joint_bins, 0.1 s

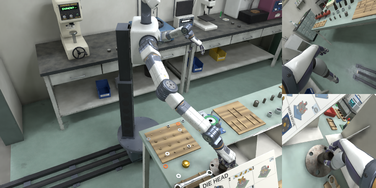R joints 47 70 -72 38 114 -30 -22, 496 -762 866, 0 0 -100, 91 -42 0, 24, tips 15 26 124, 25 66 125, 6 65 125, -10 43 56, -22 41 51. L joints 19 44 -14 129 42 -89 23, 478 243 1015, 0 0 -100, -97 26 0, 96, tips 15 12 123, 21 -106 124, 4 -106 125, -13 -107 122, -28 -104 102. Torso joints 774. Base. Camera 72 -1501 1906, -3 79 -61, 100 3 -1

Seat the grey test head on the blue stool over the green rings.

129 130 127 132 125 128 132 25 128 128 128 128 128 128 128 128 128 128 128 128 128 128 128 127 128 129 128 128 128 128 255 128 128 128 128 128 128 128 128 128 128 128 128 128 128 128 128 128 128 128
